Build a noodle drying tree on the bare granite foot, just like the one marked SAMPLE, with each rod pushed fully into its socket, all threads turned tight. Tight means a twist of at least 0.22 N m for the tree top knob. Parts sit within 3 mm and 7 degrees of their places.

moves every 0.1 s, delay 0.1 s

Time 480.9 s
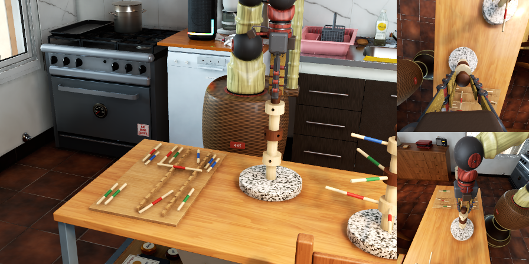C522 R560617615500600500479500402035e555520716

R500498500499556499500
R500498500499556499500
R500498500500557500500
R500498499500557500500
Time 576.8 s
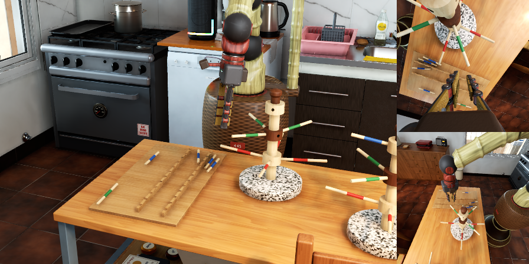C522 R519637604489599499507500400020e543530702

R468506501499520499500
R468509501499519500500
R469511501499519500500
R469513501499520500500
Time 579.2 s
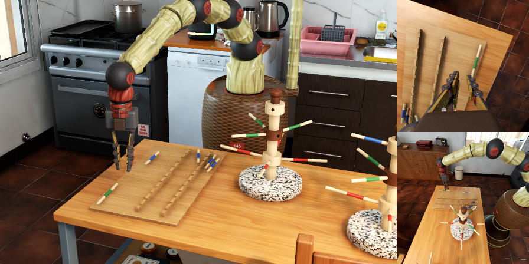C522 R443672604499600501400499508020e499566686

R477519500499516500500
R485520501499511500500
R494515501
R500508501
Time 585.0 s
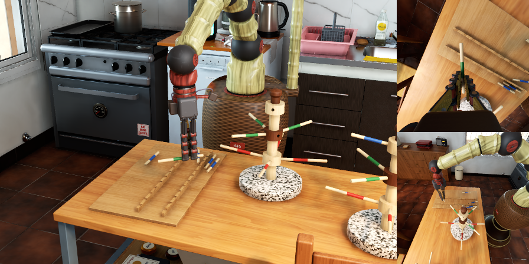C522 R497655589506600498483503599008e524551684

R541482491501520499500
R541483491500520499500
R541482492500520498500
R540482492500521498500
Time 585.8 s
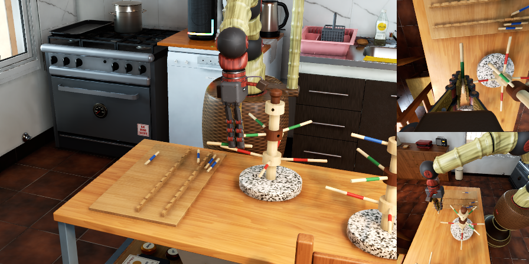C522 R529643581508600496538501593008e540545684

R542491498499520498500
R542493500499520498500
R543495502499520499500
R543497503499520499500
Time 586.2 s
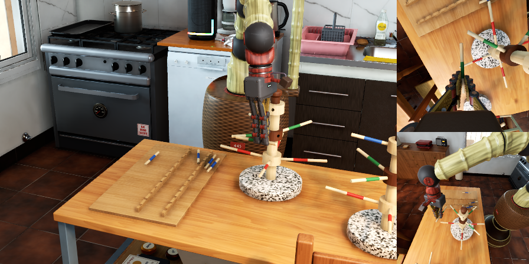C522 R549639579508599492566500575008e548542686

R543500505499520499500
R542500506499520498500
R539500507499518498500
R533502507499515499500
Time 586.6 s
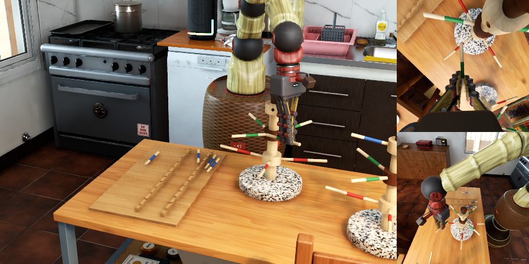C522 R567640580507599489584500554008e557540688

R520504509499510499500
R507506511499506499500
R499506511
R496504510
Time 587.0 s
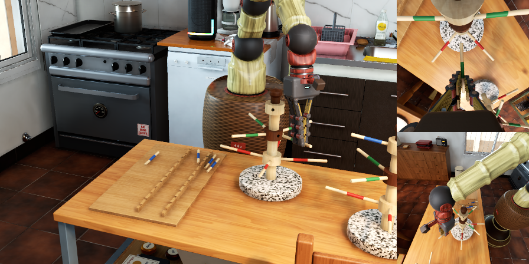C522 R575642583506599487591500542008e561538691

R497502507
R498501505
Re500509495
hold
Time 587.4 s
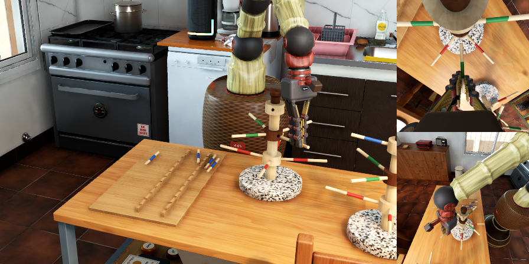C522 R574644585506599487591500542008e560537693

hold
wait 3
R498499502
R497499502
hold
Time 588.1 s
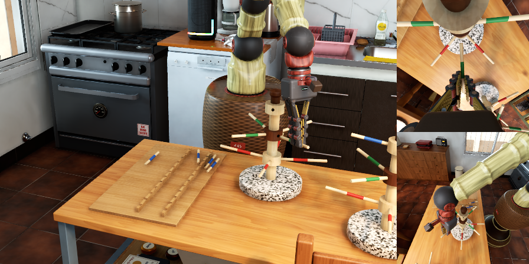C522 R574644585506599487591500542008e560538693

hold
hold
R499498503
R498498506
R496498508500501500500
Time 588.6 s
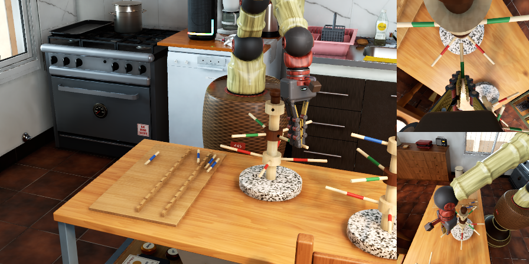C522 R573644586506599487591500542008e560537693

R496498508
R496498507
R496500507
R495501509501500500500
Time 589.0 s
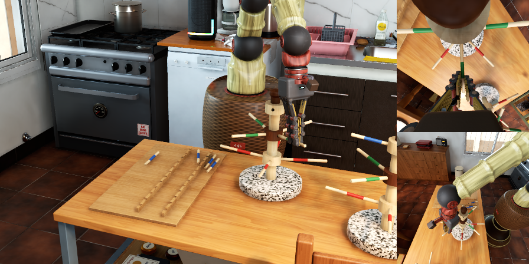C522 R572644588506599487591500541008e560536695

R495499511
R495498510
R496498509
R497499506
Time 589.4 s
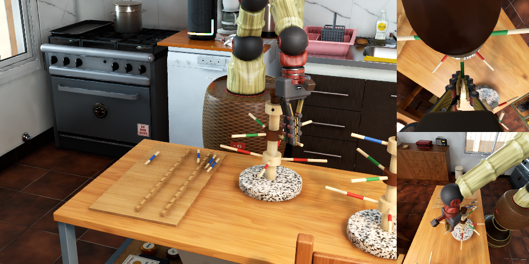C522 R571645591506599488591500541008e559534697

hold
hold
R499499503500500500512
hold
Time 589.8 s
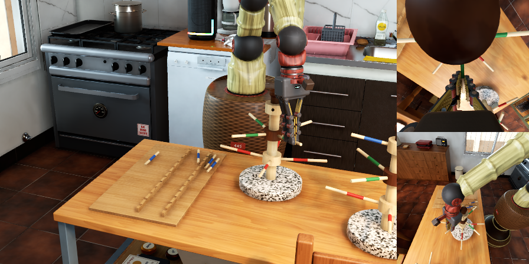C522 R570645592506599487591500541008e559534698

hold
hold
hold
hold
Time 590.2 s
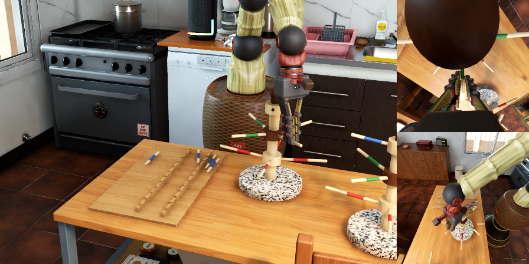C522 R570645593506599487591500541014e559534698

hold
hold
R499495501
R499489501
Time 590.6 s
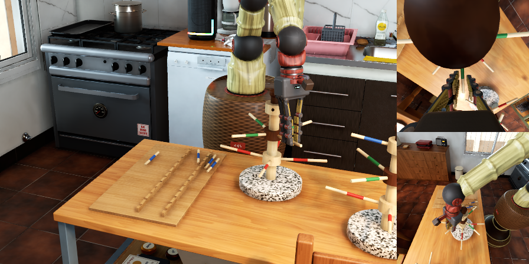C522 R570645593506599487591500541020e559534698

R495480502
R487471503501501500500
R474470507501503500500
R459477511501504501500
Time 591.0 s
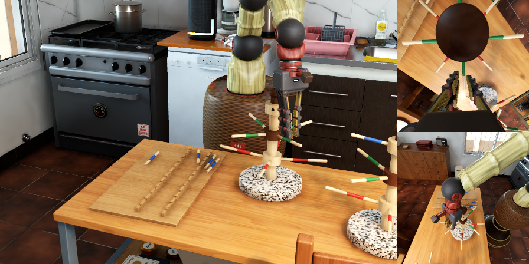C522 R568638593506599488591500541020e558532700

R449485514502505501500
R446486515502505501500
R447488516502505501500
R448489518502506501500
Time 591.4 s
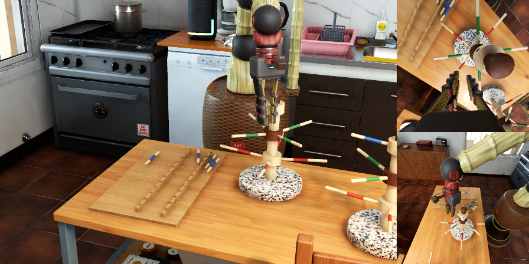C522 R549631598504599489594500535020e551528705

R449494521502506501500
R451500525502506501500
R455508530502507501500
R460516535503507501500
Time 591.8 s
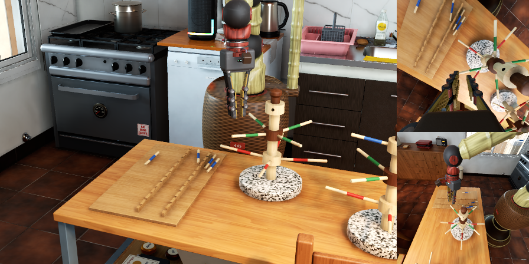C522 R528629606503600491596499527020e543525710

R468523538503506501500
R475529540502506501500
R482533540502506501500
R485534540502506501500
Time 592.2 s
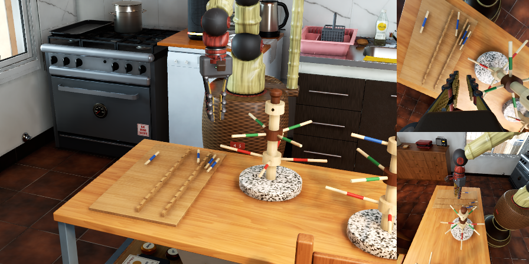C522 R516637619502600494598499519020e539523716

R487535540502505501500
R488536540502505501500
R488536540502505501500
R488536540502505500500
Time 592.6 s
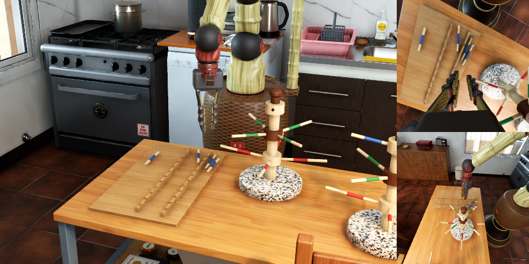C522 R509654638501600496600500510020e537523721

R488536540502505500500
R488536540502505501500
R489536536502505501500
R491535529501504501500
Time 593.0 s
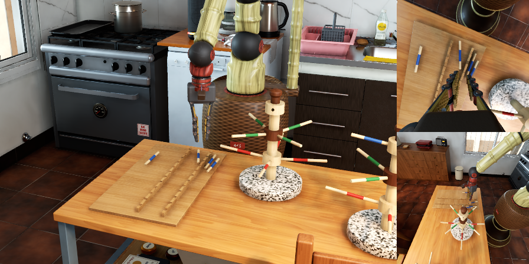C522 R505670654501600499600499502020e534526722

R494529520501503500500
R498519510
R499509502
R500505501
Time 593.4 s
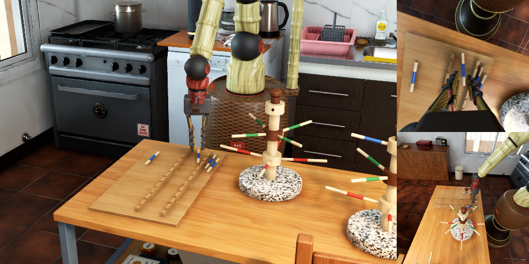C522 R502682662501600500600499498020e530530719

R500502501
hold
hold
hold
hold
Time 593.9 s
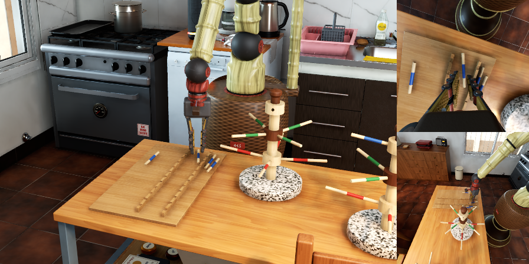C522 R502684662500600501600500498020e529531718

hold
R501499500
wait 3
R501503502
R501507502499500500500
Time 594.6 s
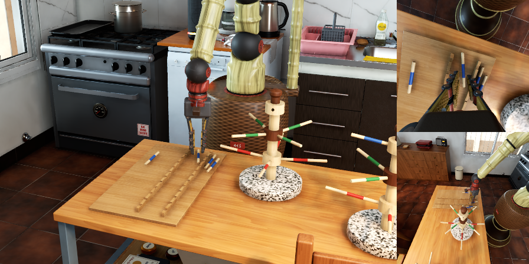C522 R502684662500600501600500498020e529531718

R501511502
R500511501
R500511501
R500509501
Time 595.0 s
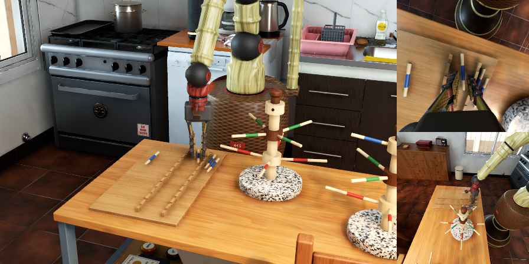C522 R502688663500600500600500498020e528533716

R500505501
hold
R500500501500500500490
R500500501500500500490
